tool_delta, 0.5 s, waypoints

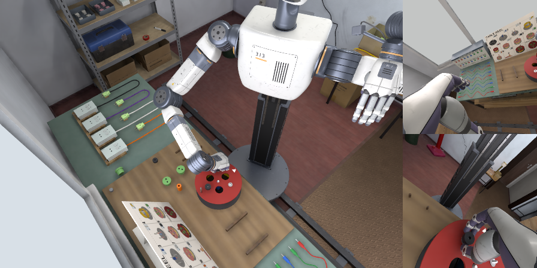R 1 1075 578, 0 100 -1, 77 1 64, 22, tips 15 29 125, 24 65 126, 6 66 125, -10 40 66, -21 39 59. L 423 609 521, 0 100 0, 46 0 89, 96, tips 15 12 123, 21 -106 124, 4 -106 125, -13 -107 122, -28 -104 102. Base. Camera 1177, -5 81 58, 100 7 0

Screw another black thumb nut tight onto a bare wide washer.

R501499500500501614481t503527489i497486495m500485494r500500496l501500497 L501501500 B500500500
